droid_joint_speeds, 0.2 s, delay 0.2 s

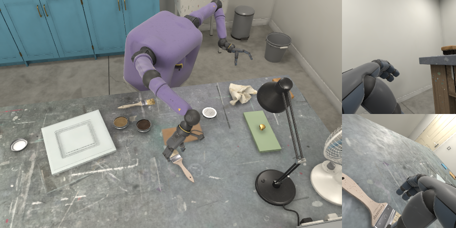R joints -48 140 29 45 99 -89 104, 597 -616 948, 0 1 -100, -36 -93 0, 68, tips 17 -1 106, 26 82 107, 7 82 107. L joints 16 95 -44 134 139 48 -19, 492 367 841, 66 -39 -64, -74 -47 -48, 83, tips 17 15 102, 26 -96 105, 7 -96 105. Torso joints 205. Camera 1020 -1233 2010, -40 56 -73, 81 58 -1

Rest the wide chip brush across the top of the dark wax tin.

[-0.07, -0.01, 0.00, 0.17, 0.00, 0.04, 0.28, 0.18, 0.000, 0.000, 0.000, 0.000, 0.000, 0.000, 0.000, 0.000, 0.000, 0.00, 0.00, 0.00, 0.00, 0.00, 0.00, 0.00, 0.00, 0.000, 0.000, 0.000, 0.000, 0.000, 0.000, 0.000, 0.000, 0.000, 0.000]
